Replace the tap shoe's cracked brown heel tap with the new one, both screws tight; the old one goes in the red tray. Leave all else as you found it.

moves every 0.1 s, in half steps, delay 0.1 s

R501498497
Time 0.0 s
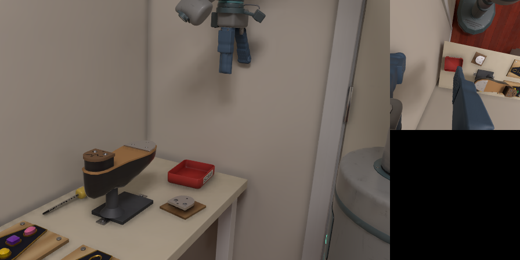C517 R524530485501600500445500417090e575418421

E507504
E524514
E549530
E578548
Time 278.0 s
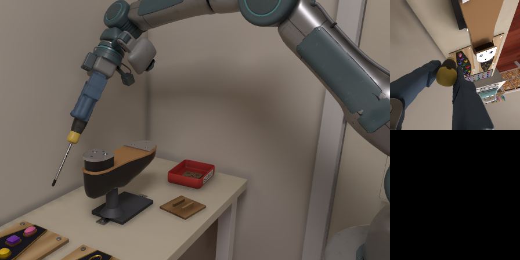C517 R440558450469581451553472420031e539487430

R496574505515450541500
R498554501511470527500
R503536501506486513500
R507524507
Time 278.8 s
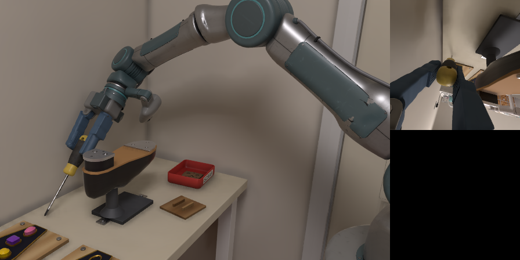C517 R440579454466575444586501448031e535496437

R516546530502502496500
R517548527501500494500
R515552524501500494500
R514552520501500495500
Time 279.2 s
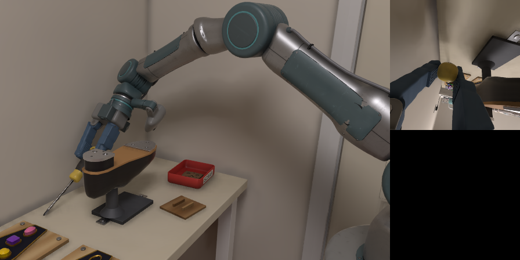C517 R444588461467576444586499448031e534502442

R512550516500500496500
R511548510
R508544507502502496500
R505536504502500496500
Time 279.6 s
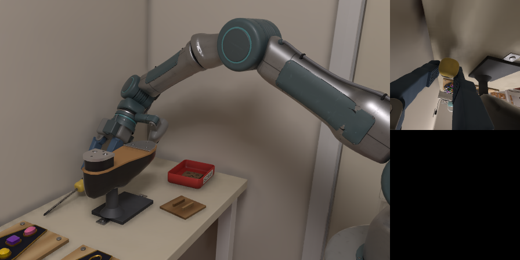C517 R446599464469575442586496448031e533509446

R504528502502500496510
R502516499
hold
hold
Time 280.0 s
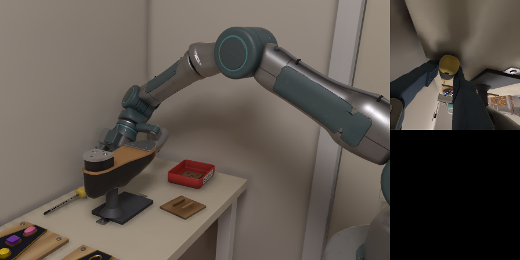C517 R447605465470576442585495448041e531512448

hold
R504496495
R507494496
hold
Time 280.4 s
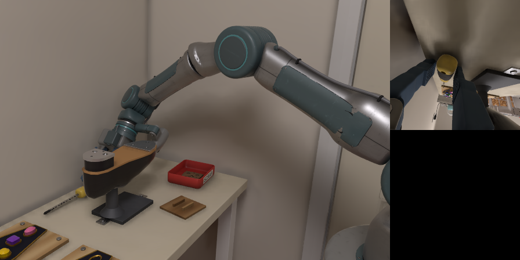C517 R447605465470577443585495448041e531512447

hold
R501498497
hold
hold
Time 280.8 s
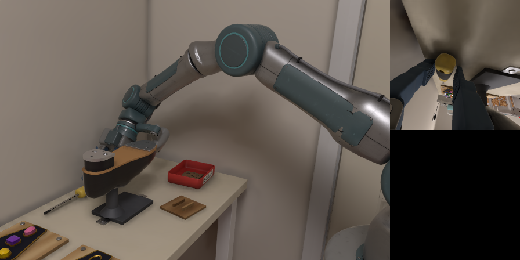C517 R447605465470577443585495448041e532511447

hold
hold
R501496497
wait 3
R501482497
R501464497
R502448499
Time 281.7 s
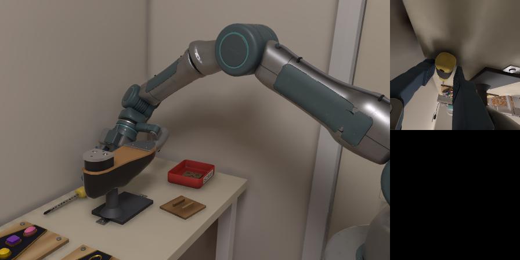C517 R447604465470577443585495448041e532510447

R503442498
R507426496
R514408492
R523390487
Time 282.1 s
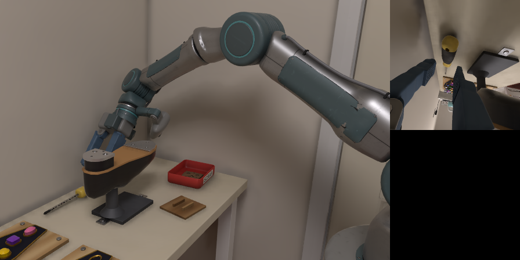C517 R447592464470577443585495448041e534504445

R528382484
R533388481
R535400480
R530428483
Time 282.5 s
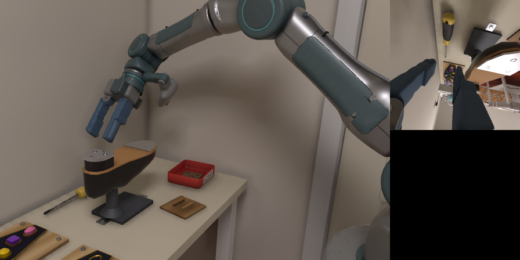C517 R453568462470577444585495448041e542490439

R520456486
R511480491
hold
hold
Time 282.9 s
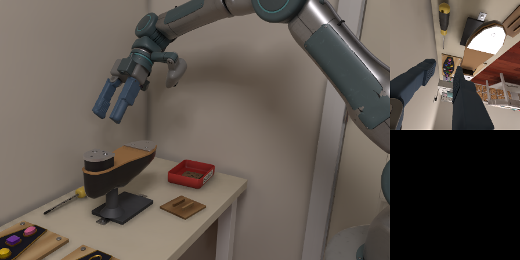C517 R457558459470577443585495448041e547483436

hold
hold
hold
hold
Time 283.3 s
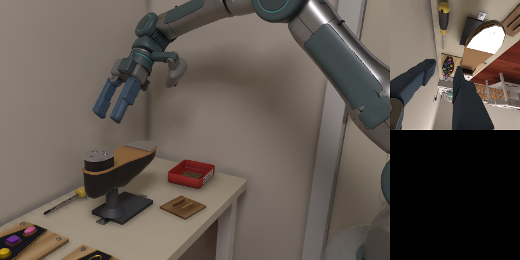C517 R457558459470577443585495448041e547484436

hold
hold
hold
hold
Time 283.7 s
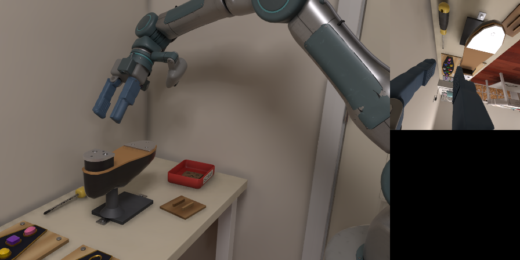C517 R457558459470577443585495448041e547484436

done
